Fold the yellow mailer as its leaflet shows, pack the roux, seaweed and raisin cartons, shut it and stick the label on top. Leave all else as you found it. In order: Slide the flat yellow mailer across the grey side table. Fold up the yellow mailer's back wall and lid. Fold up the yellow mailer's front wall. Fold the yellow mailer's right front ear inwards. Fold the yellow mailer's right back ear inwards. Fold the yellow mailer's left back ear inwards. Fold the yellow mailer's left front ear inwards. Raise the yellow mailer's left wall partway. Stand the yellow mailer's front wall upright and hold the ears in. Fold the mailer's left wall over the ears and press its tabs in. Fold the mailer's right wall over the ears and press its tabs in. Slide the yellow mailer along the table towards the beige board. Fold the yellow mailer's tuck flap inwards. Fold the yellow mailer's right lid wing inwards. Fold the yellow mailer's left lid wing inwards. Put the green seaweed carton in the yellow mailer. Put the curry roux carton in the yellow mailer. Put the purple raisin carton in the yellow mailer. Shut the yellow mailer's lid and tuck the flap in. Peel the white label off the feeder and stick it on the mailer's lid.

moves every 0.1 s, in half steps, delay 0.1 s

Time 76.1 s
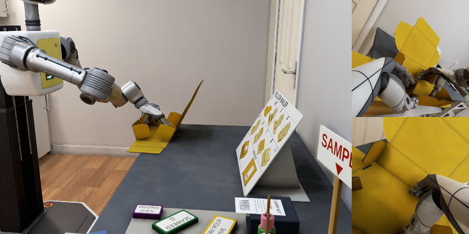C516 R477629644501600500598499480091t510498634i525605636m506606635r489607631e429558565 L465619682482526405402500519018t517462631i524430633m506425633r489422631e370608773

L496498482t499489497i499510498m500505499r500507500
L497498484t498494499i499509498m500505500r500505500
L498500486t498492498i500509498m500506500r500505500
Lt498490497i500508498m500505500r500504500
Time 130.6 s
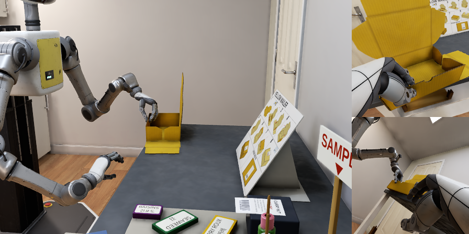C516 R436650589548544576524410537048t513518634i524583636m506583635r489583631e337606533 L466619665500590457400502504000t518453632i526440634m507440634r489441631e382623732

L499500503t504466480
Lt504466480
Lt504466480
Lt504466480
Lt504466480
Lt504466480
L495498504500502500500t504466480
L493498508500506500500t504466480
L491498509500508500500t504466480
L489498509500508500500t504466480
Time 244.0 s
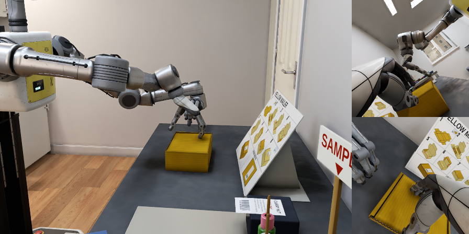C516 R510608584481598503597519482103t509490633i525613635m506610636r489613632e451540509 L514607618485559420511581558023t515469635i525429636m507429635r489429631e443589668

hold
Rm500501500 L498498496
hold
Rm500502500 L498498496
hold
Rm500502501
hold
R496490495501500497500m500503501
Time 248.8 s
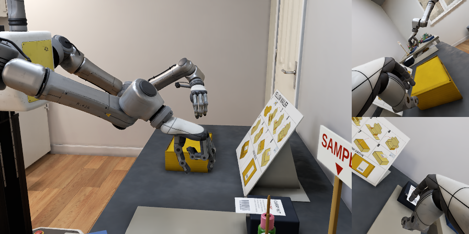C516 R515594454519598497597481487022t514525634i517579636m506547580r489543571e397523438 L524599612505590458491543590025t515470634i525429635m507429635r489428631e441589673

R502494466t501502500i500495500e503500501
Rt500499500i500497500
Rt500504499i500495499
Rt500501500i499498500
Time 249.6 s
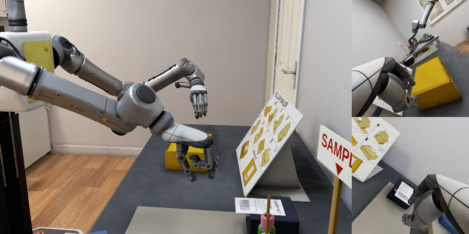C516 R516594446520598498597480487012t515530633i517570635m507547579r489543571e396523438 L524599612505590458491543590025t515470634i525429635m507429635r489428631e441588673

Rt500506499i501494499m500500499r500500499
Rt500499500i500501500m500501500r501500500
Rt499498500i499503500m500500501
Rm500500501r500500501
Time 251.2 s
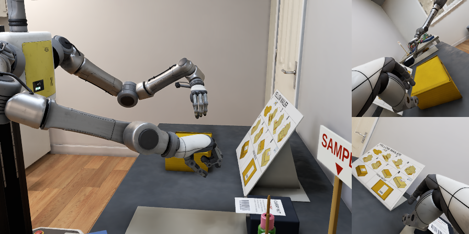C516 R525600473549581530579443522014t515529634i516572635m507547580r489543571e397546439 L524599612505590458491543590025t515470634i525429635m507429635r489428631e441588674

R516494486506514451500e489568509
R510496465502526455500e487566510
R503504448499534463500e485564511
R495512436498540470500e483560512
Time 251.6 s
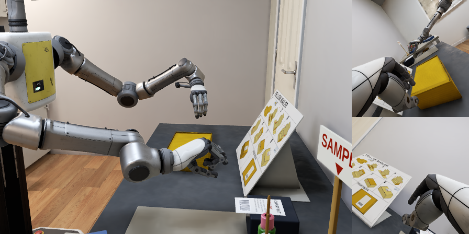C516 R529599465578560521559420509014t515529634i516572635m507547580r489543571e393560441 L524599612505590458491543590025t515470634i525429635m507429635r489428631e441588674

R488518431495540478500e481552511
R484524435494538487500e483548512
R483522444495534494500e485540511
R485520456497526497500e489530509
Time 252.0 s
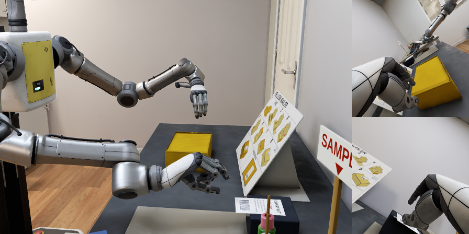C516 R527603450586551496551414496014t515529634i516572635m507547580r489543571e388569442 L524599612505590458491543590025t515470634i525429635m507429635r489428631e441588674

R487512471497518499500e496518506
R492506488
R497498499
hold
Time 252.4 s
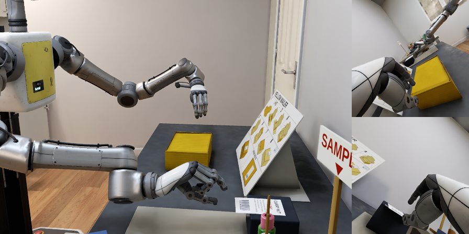C516 R525606445586550489550414493014t515529634i516572635m507547580r489543571e387571443 L524599612505590458491543590025t515470634i525429635m507429635r489428631e441588674

hold
hold
hold
R498494501
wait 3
R518516501497500499500
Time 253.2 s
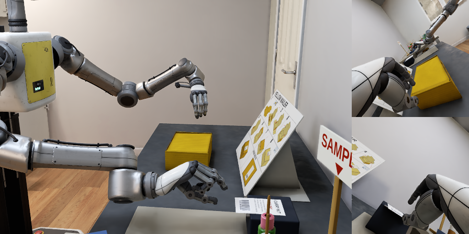C516 R525605445586550489550414493014t515529634i516572635m507547580r489543571e387571442 L524599612505590458491543590025t515470634i525429635m507429635r489428631e441588674

R537532499t500501500
R543530498t500504499i500497499m500500499r500500499
R542516496500502500500t500501500i500499500m500499500r500501500
R538504496m500499500r500501500
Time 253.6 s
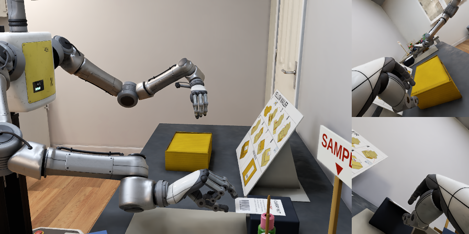C516 R534611444586550488550413494011t515531633i516570635m507547580r489543571e395577450 L524599612505590458491543590025t515470634i525429635m507429635r489428631e441588674

R531498497t500503500i501497500m500500499r500500499
R517498499t500510498i501491498m500500497r500500497
Rt500499500i500501500m500501500r500499500
R498496501t499499500i499501500m500500501
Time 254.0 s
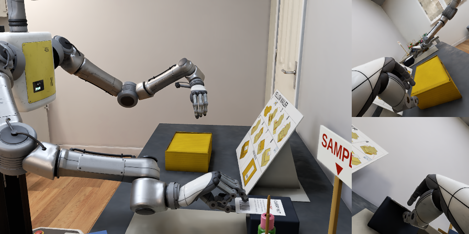C516 R539612443586550488550413494004t516536633i517565634m507547578r489544569e400578453 L524599612505590458491543590025t515470634i525429635m507429635r489428631e441588674

Rt500502500i500498500m500501500r500500501
Rt500501501i500499501m500500501r500500501
Rt500501500i500500501
Rt500506499i500495499m500500499r500500499
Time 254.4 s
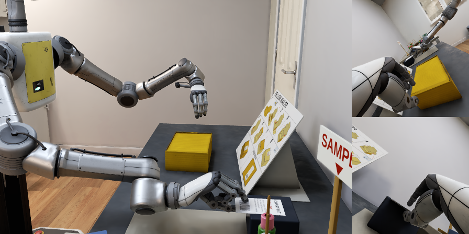C516 R539612443586550488550413493005t516535634i517566635m507547579r489543571e400578453 L524599612505590458491543590025t515470634i525429635m507429635r489428631e441588674

Rt500501500i500498500m500500501r500501500
Rt500499501i500499500m500500501
Rt500502499i501496499m500500499r500500499
Rt500500501i500500501m499500500r500500501
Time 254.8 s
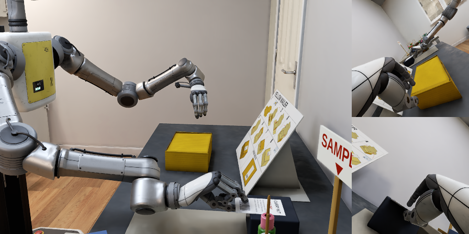C516 R539612443586550488550413493003t516536634i517564635m507547580r489544571e400578453 L524599612505590458491543590025t515470634i525429635m507429635r489428631e441588674

Rt500503499i500497499r500499500
Rt499498501i499502501m500500501r500500501
Rt500501500i500499500
Rt500505499i501495499m500500499r500500499
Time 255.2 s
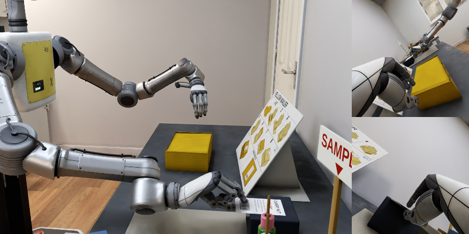C516 R539612443586550488550413493001t516537634i517563635m507547580r489544571e400578453 L524599612505590458491543590025t515470634i525429635m507429635r489428631e441588674

Rt500501500i500499500m500500501r500500501
Rt500501500i500499500m500500501r501500500
Rt500505499i501495499m500500498r500500498
Rt500500501i500501501m500500499r500500499
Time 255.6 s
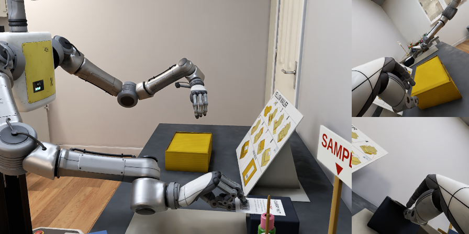C516 R539612443586550488550413493000t517540634i518559635m507547580r490544571e400578453 L524599612505590458491543590025t515470634i525429635m507429635r489428631e441588674

Rt500502499i500498499
Rt500506498i501493497m500500498r500500498
Rt501513496i502486495m500500496r500500497
Rt501512496i502488496r500500497
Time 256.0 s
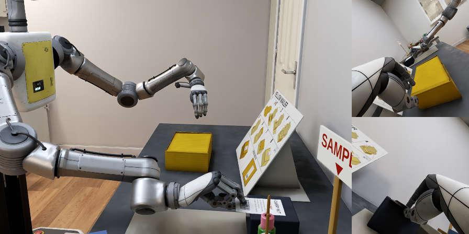C516 R539611443586550488549413493000t517543633i518557634m507547577r489544568e400578453 L524599612505590458491543590025t515470634i525429635m507429635r489428631e441588674

Rt500510497m500500497r500500497
Rt500510497m500500497r500500497
Rt500510497m500500497r500500497
Rt500510496m500500497r500501497
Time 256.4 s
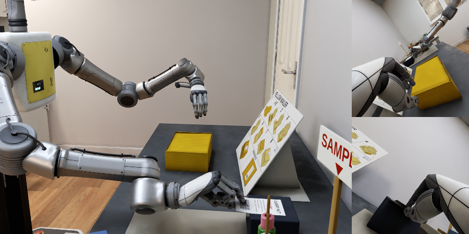C516 R539611443586550488549413493000t518544633i518557635m507547574r489544565e400578453 L524599612505590458491543590025t515470634i525429635m507429635r489428631e441588674

Rt500509496m500500497r500501497
Rt500509496m500500497
Rt500509496m500500497r500501498
R498496501t500510497m500501497
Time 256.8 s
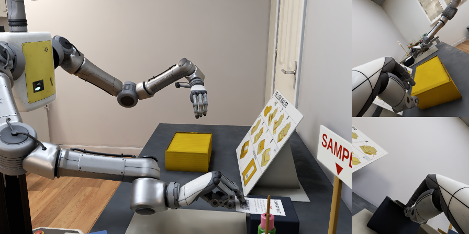C516 R539611443586550488549413493000t518544633i518557635m507547570r489545562e400578453 L524599612505590458491543590025t515470634i525429635m507429635r489428631e441588674

R501484502t500510497r500501499
R507468501t500510497r500502499
R511460500t500510497i502489496
R513456501t500509497i502489496
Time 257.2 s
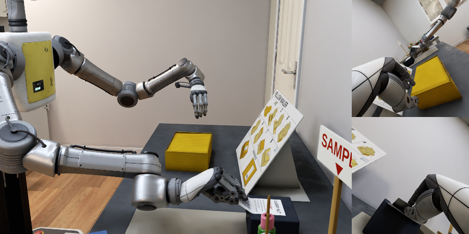C516 R541607443586550488549413493000t518545633i518557635m507549568r489547560e401575452 L524599612505590458491543590025t515470634i525429635m507429635r489428631e441588674

R515456500t500509497i502488495
R518452501t500509497
R519452498t500509497
R519450498t500509496
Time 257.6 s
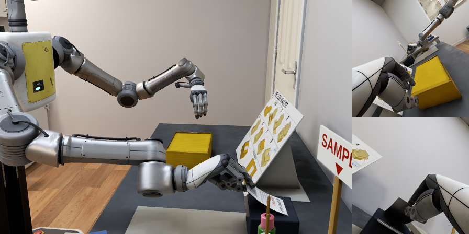C516 R544599443586550488549413493000t518545633i518556635m507548568r489547560e403571451 L524599612505590458491543590025t515470634i525429635m507429635r489428631e441588674

R515450500t500509496
R510446502t500509496
R499444507t500510497
R484448518t500510497
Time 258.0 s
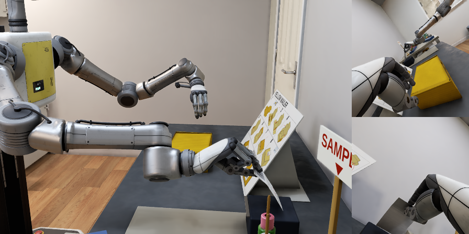C516 R547587443586550488549413493000t518544633i518556634m507548568r489547560e406561448 L524599612505590458491543590025t515470634i525429635m507429635r489428631e441588674

R466462537t500510497
R450478555t500510497
R441490568500500500500t500509497
R436498577t500509496
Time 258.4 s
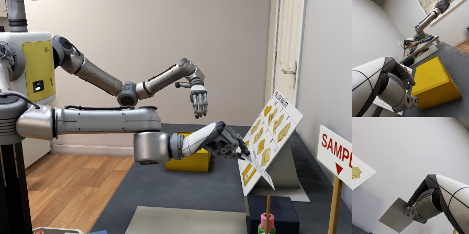C516 R540581451586550487549413493000t518545633i518556634m507548568r489547560e401555443 L524599612505590458491543590025t515470634i525429635m507429635r489428631e441588674

R434500578500500500500t500509496
R434500578t500509496
R434502578500500500500t500510497
R434500578t500510497
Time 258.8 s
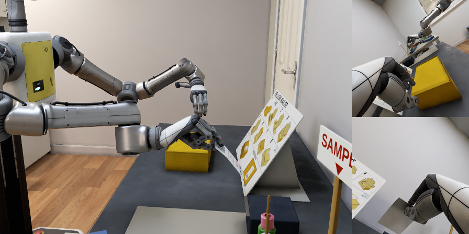C516 R526582468586550487549413493000t518544633i518556634m507548568r489547560e394553439 L524599612504590458491543590025t515470634i525429635m507429635r489428631e441588674

R435500580500500500500t500510497
R435500580t500510497
R437500579500502500500t500510497
R440500580t500510496
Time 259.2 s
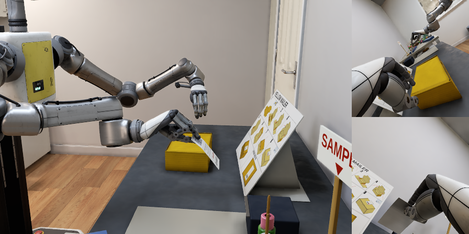C516 R510582487585550486550414492000t518545633i518556634m507548568r489547560e390556438 L524599612505590458491543590025t515470634i525429635m507429635r489428631e441588674

R452500583t500509496
R470500588t500509496
R488502595t500509497
R501504598t500510497
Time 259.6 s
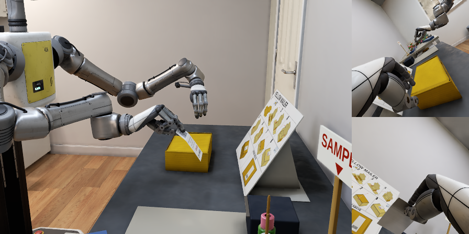C516 R503583505585550485550413492000t518544633i518556634m507548568r489547560e396563443 L524599612505590458491543590025t515470634i525429635m507429635r489428631e441588674

R508504600t500510497
R509502599t500510497
R509504599t500509496
R510504601t500509496
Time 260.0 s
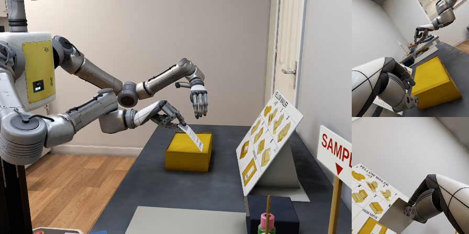C516 R505584527585550485549413492000t518545633i518556634m507548568r489547560e409574456 L524599613505590458491543590025t515470634i525429635m507429635r489428631e441588674

R510504601t500509496
R509502599t500510497e555528578
R509504597t500510497e552524582
R509502597t500510497e547524584
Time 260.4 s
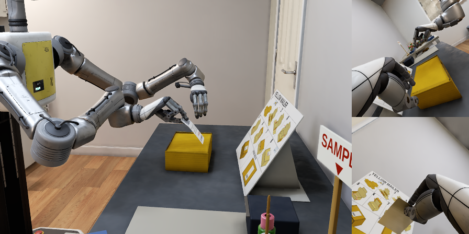C516 R508585548585550485549413492000t518544633i518556634m507548568r489547560e420581474 L524599613505590458491543590025t515470634i525429635m507429635r489428631e441588674

R509504599t500510497e542524589
R509502593t500510496e536518585
R503502556t499510496e519510553
R498498516t499510496e506502517
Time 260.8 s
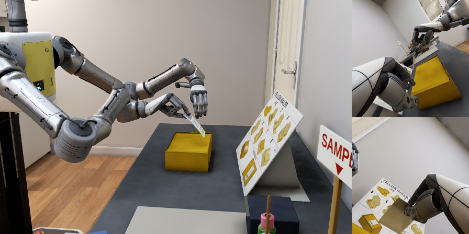C516 R510586566585550485549413492000t518545633i518556634m507548568r489547560e427585488 L524599613505590458491543590025t515470634i525429635m507429635r489428631e441588674

R497498497t499509497
Rt499509497
Rt499510497
Rt499510497
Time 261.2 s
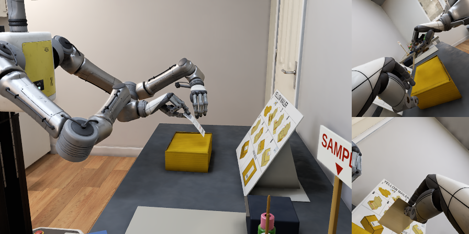C516 R510586567585550485549413492000t518544633i518556634m507548568r489547560e427585490 L524599613505590458491543590025t515470634i525429635m507429635r489428631e441588674

R498500496t499510496
Rt499510496
Rt499510496
Rt499510496
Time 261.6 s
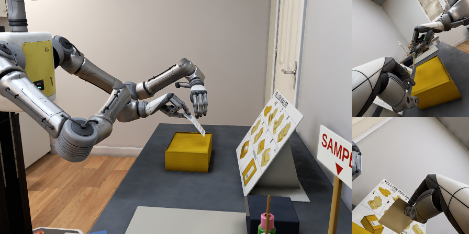C516 R510587566585550485549413492000t518544633i518556634m507548568r489547560e427585490 L524599613505590457491543590025t515470634i525429635m507429635r489428631e441588674

Rt499510497
Rt499510497
R497508497t499510497 L500500476507500501500
R497528497t499510496 L502504436519500503500
R496540495t499510496 L504506406528500503500
R493540494t499510496 L506506396531500501500
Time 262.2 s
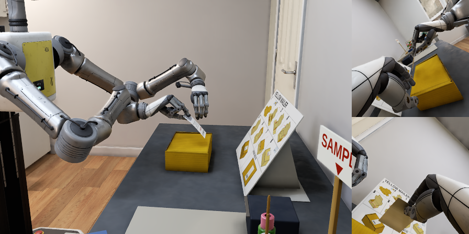C516 R510591566585550485549413492000t518545633i518556634m507548568r489547560e425588490 L524600604503594466490534593025t515470634i525429635m507429635r489428631e445586667

R490534498t499509496 L503502420524500500500
R487528501t499510496 L498498461511500500500
R485528505t499510497
R485528505t499510497
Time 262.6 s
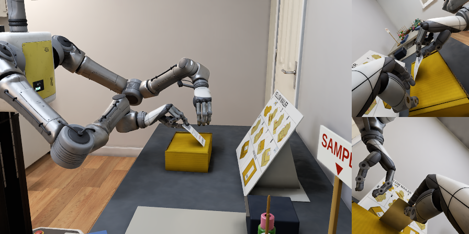C516 R508598566585550486549413492000t518544633i518556634m507548568r489547560e423592491 L525601591502598479490521597025t515470634i525429635m507429635r489428631e449583661

R486528502t499510497e493510503 L498498501500500500500
R485530500t499510496
R487524501t499510496
Rt499510496
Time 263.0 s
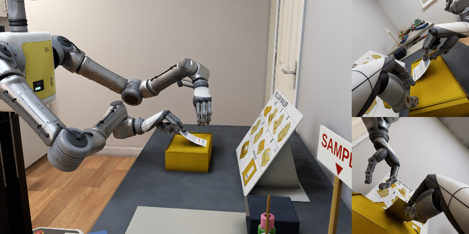C516 R506604567585550486549413492000t518544633i518556634m507548568r489547560e421594491 L525601592502598479490521597025t515470634i525429635m507429635r489428631e449583661

Rt499510496
Rt499510496
Rt499510497
Rt499510497
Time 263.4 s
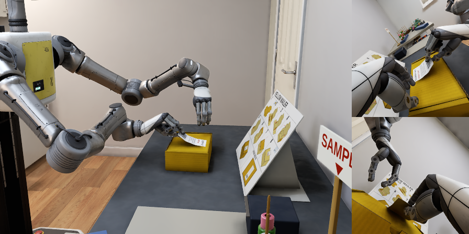C516 R505606567585550486549413492000t518544633i518556634m507548568r489547560e420594491 L525601592502598479490521597025t515470634i525429635m507429635r489428631e449583661

Rt499510497
Rt499510496 L497498499
Rt499510496
Rt499510496
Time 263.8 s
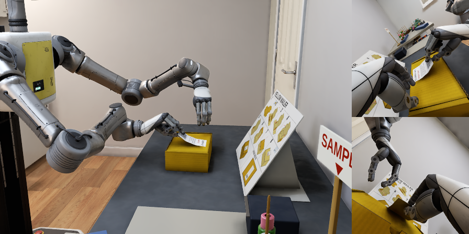C516 R505606567585550485549413492000t518545633i518556634m507548568r489547560e420594491 L525601592502598479490521597025t515470634i525429635m507429635r489428631e449583661

Rt499510496
Rt499510496
R497500499t499510496 L497498493502500499500
R494504501500502500500t499510497 L493502459509500500500
R490508502500504500500t499510497 L487508422518500501500
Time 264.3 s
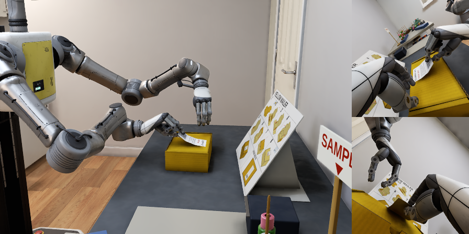C516 R505606567585550485549413492000t518544633i518556634m507548568r489547560e420595491 L525601590502598481490520598025t515470634i525429635m507429635r489428631e450583658

R489510500500504500500t499510497 L484512406522500501500
R491510500500504500500t499510496 L484512411521500502500
R495506502t499510496 L486516425516500502500
Rt499510496 L488520440512500501500
